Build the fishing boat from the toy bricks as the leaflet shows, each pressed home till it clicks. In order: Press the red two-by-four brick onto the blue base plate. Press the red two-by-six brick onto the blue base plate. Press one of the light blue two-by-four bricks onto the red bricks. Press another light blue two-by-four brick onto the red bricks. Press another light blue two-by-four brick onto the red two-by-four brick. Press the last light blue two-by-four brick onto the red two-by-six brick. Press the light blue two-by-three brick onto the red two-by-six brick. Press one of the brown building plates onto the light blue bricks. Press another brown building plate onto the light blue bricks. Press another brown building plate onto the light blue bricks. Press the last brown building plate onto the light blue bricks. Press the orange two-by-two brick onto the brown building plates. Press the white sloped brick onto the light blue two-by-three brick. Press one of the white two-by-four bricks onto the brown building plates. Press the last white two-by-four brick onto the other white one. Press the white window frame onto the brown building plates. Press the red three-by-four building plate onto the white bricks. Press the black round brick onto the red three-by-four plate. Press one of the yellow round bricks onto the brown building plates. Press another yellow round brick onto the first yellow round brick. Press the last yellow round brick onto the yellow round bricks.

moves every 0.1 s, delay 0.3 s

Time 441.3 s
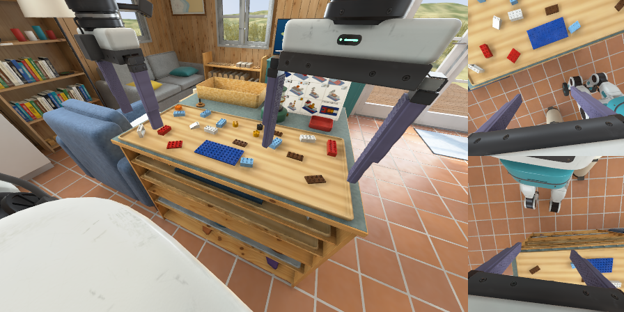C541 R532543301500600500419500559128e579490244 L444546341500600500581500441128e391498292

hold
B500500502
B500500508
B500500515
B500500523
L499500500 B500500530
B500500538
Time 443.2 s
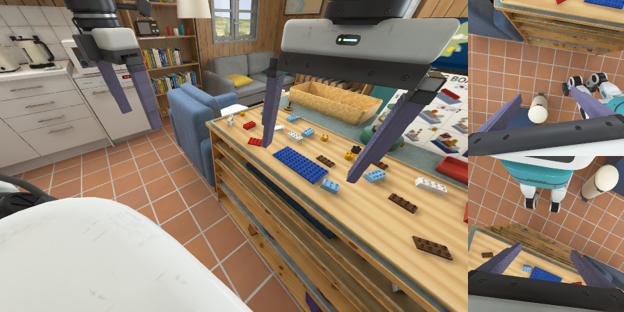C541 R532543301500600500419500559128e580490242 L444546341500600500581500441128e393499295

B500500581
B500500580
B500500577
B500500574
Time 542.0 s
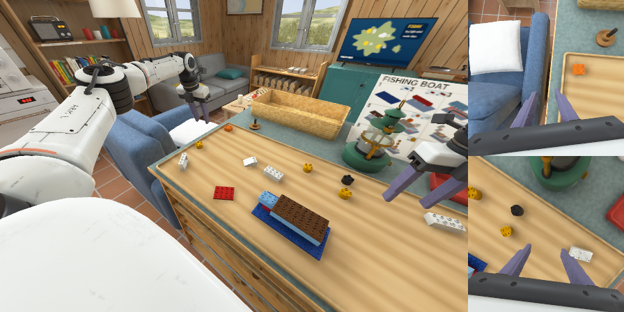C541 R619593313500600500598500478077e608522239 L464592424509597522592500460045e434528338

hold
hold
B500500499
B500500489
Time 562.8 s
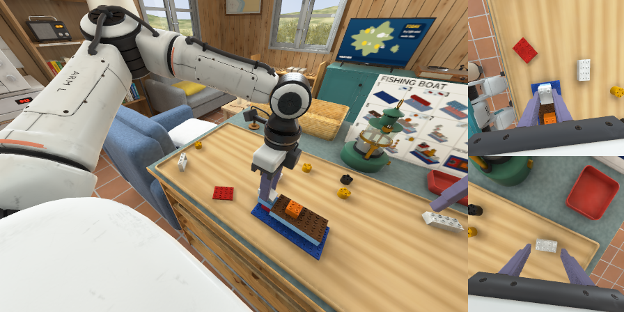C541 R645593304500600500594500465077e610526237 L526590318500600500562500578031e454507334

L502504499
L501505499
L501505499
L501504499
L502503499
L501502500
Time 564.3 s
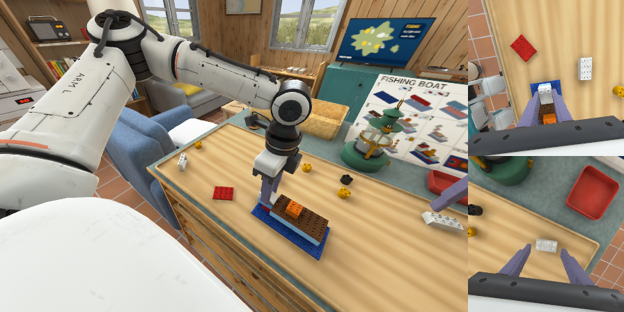C541 R645593304500600500594500465077e610526237 L527593317500600500562500578031e456509334

L500506500
L500502500
L500501500
hold
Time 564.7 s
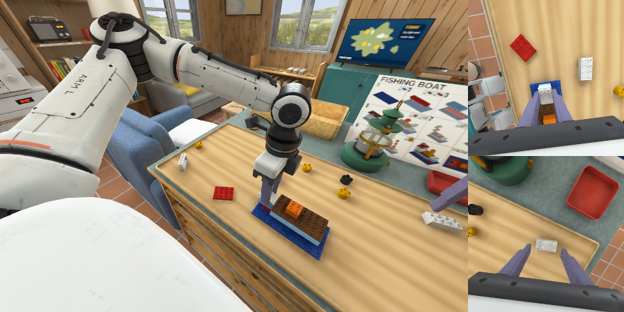C541 R645593305500600500594500465077e611526238 L527594317500600501562499578031e456509335

hold
R500500500
L500501500499500500511
hold
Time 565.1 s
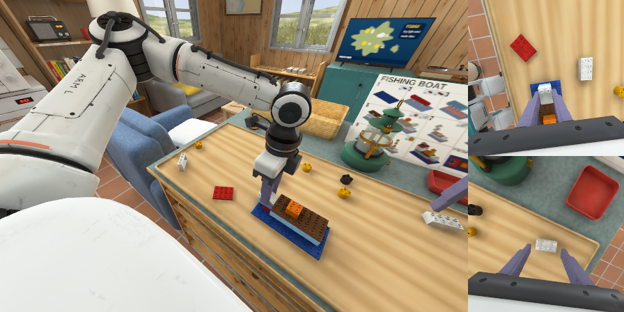C541 R645593304500600500594500465077e610526237 L527594317500600501562500578031e456509335

hold
hold
hold
hold
L500498499
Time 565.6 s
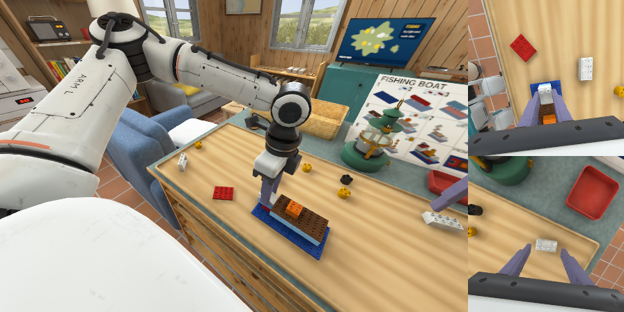C541 R645593304500600500594500465077e610526237 L527594317500600500562500578032e456509335

L500491500
L500483501
L502479506
L504481512500500500504
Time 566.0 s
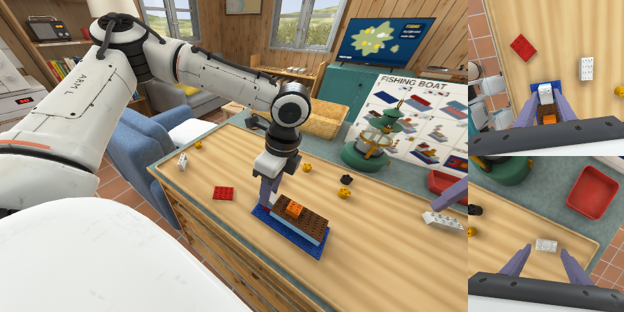C541 R645593304500600500594500465077e610526237 L527594317500600500562500578042e456509335

L508489522500502500500
L511498531
L513508539500503500500
L514514543501503500500e513511503
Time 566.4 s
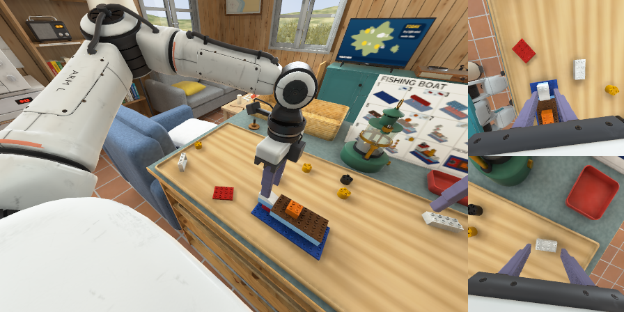C541 R645593304500600500594500465077e610526237 L528586320500600500562500578042e454507334

L513516541501503500500e515510502
L512514536501503500500
L509511526
L506506516
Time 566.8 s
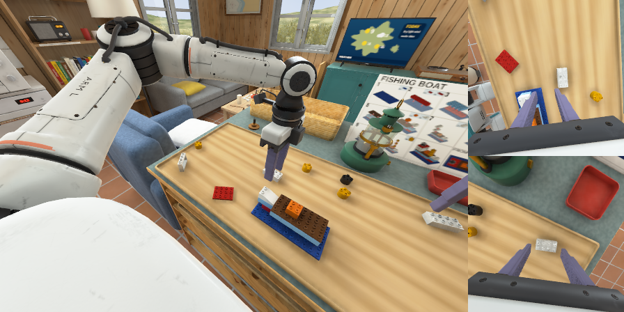C541 R645593304500600500594500465077e610526237 L533588336500600499566501576046e458511335

L503502508
hold
L500501500
hold
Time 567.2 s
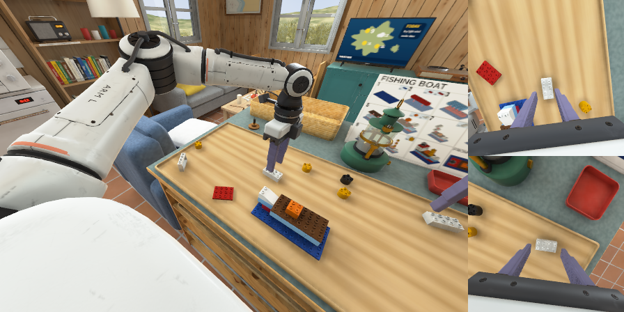C541 R645593304500600500594500465077e610526237 L537592348500600499568501574046e464515336

hold
L500500500500501500500
hold
hold
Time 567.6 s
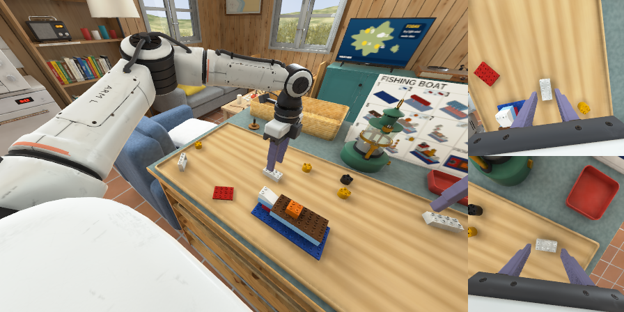C541 R645593304500600500594500465077e610526237 L537593348500600500568500574046e464515336

L500507500
L500515500
L500520500500501500500
L500521500
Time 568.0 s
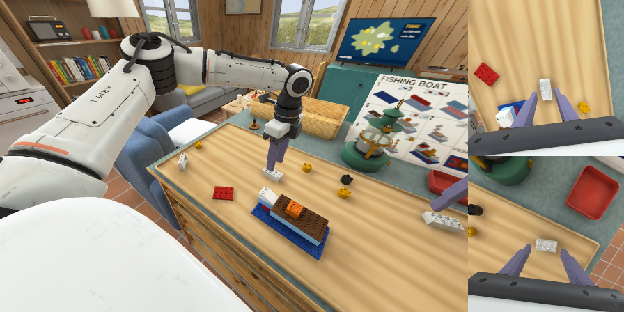C541 R645593304500600500594500465077e610526237 L537593348500600500568500573046e464515336

L500517500
L500511500
L500505500
hold
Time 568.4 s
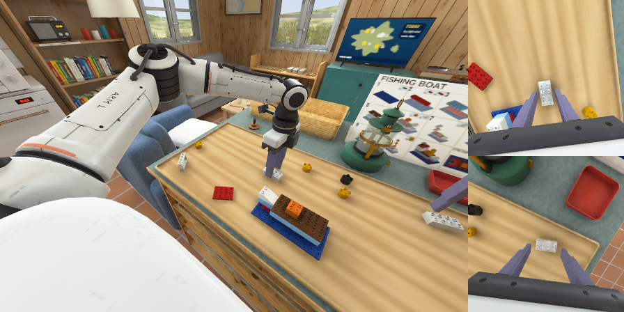C541 R644593304500600500594500465077e610526237 L537602348500600500569500573046e464519337

hold
L500500500500500500470
hold
hold
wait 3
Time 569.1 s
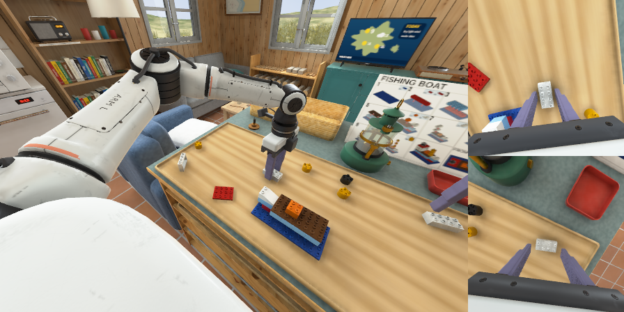C541 R645593304500600500594500465077e610526237 L537604348500600500569500573046e464521337

hold
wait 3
L500491500
L500482500500501500500
L500478500500503500500e498488497
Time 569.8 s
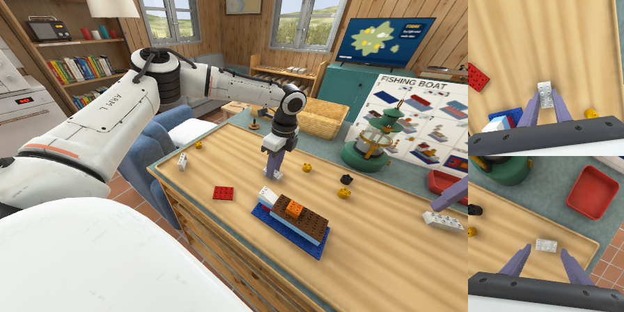C541 R645593304500600500594500465077e610526237 L537604348500600500569500573030e464521337

L500478500500506500500e499488497
L501475500500512500500e499489497
L501473498500516500500
L502473494500518500500
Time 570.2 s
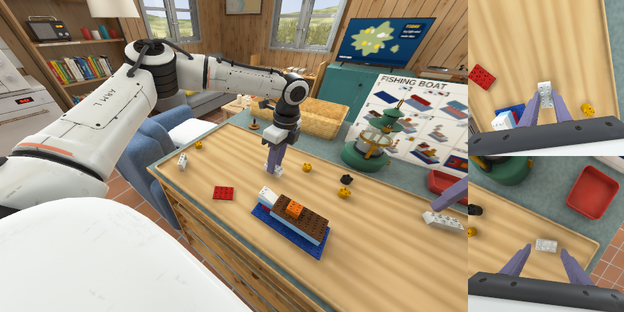C541 R645593304500600500594500465077e610526237 L537596349500600500571500570030e464518337

L503475489500518500500
L505482482500518501500
L507490476500518501500
L509495473500518500500
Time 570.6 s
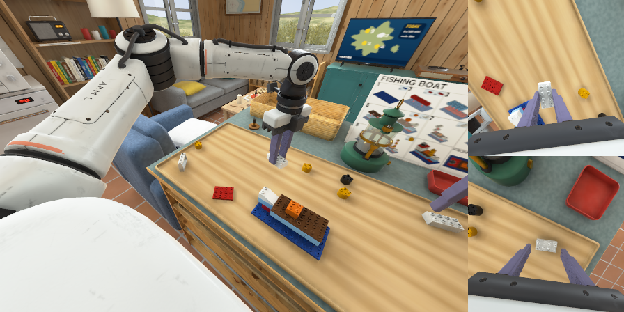C541 R645593304500600500594500465077e610526237 L538584347501600500586499551030e463513335

L508498472499518500500
L508500472499518500500e508496497
L509501472500517500500
L509500472500517500500
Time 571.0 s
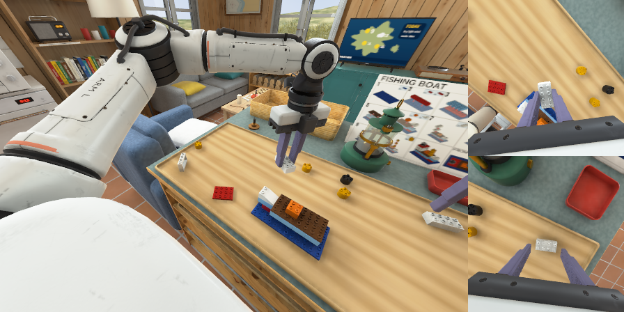C541 R645593304500600500594500465077e610526237 L541580336500600501597500525030e465511334

L508500472499518500500
L508500473499518500500
L509500473500518500500
L509500472500518500500
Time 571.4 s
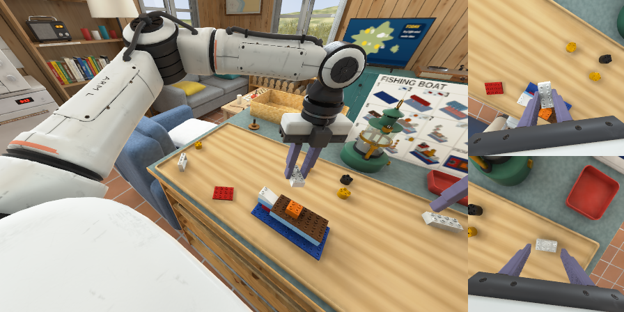C541 R644593304500600500594500465077e610526237 L545580324500600500600500498030e470510333

L508500472499518500500
L509501472499518500500e514497493
L509501472500518500500e515497492
L508503474500517499500
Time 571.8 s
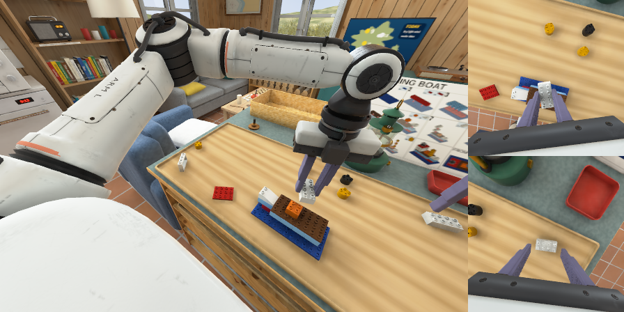C541 R644593304500600500594500465077e610526237 L549580311500600500595500470030e476510331

L507506477499515499500
L505510484499511500500
L502514492500507500500
L501513497
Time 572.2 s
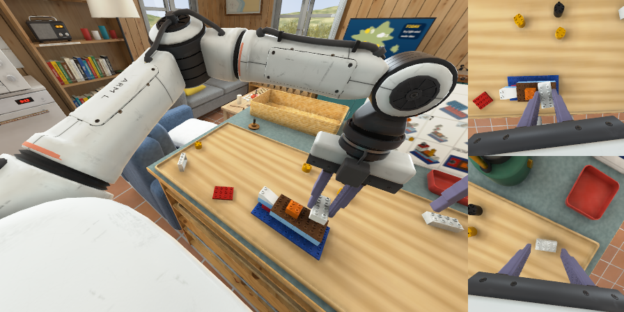C541 R645593304500600500594500465077e610526237 L552581299500600500584500445030e482509328

L500510499
L500505500
hold
hold
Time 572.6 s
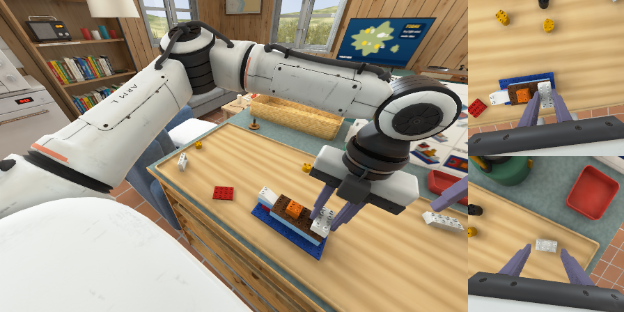C541 R645593304500600500594500465077e610526237 L554586296500600500578500438030e485512327

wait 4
R500508500 L500504500
R500517500 L500508500
R501523500 L500508499500501501500
R501523500 L500505499
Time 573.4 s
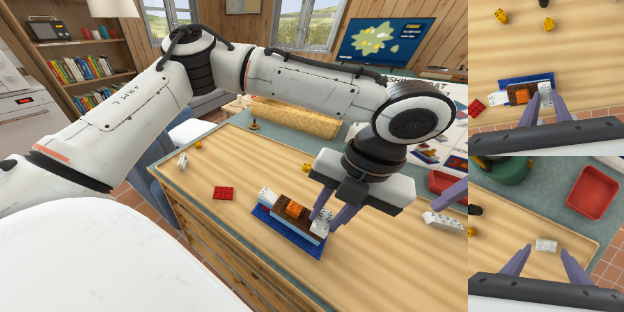C541 R645593304500600500594500465077e610526237 L554587296500600500579500438030e485513328

R500518500 L501502500
R500512500500500500470
R500506501 L500501501
hold
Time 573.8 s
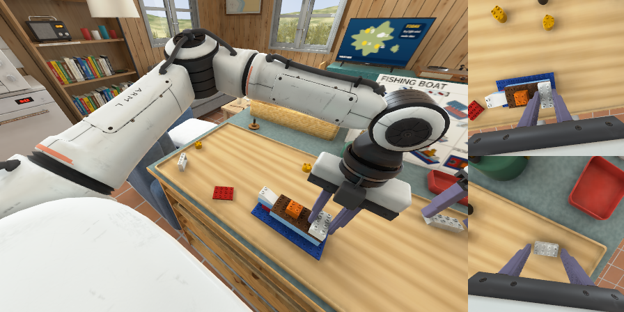C541 R645602304500600500594500465077e611530237 L554590296499600500578500438030e486514328

R500500500
L500502500
L500509500
L500515500
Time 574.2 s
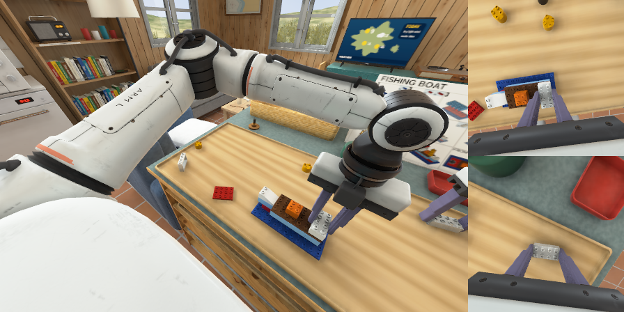C541 R645605305500600500594500465063e611532238 L554590296500600500578500438030e486514328

L500516500500500500500
L500512500
L500507500
L500502500e500497499
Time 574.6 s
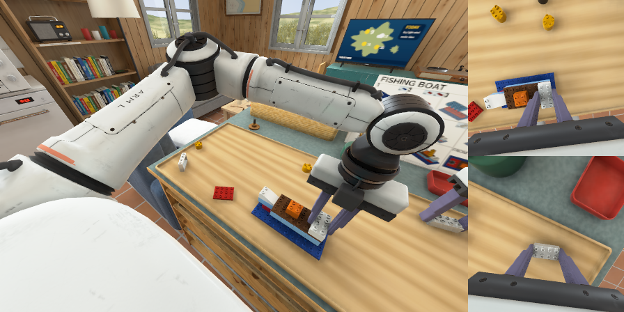C541 R645605305500600500594500465062e611532238 L554591296500600500578500438030e487515328

L500501500
hold
hold
L500501500500500500511
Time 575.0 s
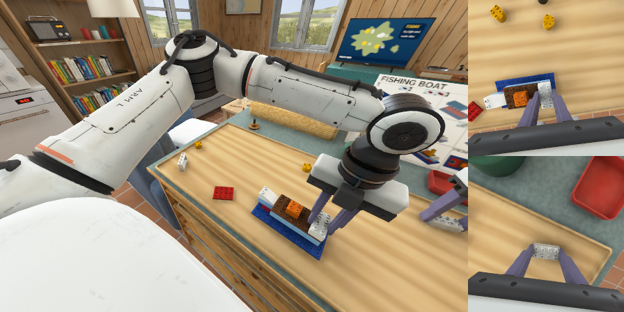C541 R645605304500600500594500465062e611532237 L554591296500600500578500438030e486514328

hold
hold
hold
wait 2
R499496500 L500495500
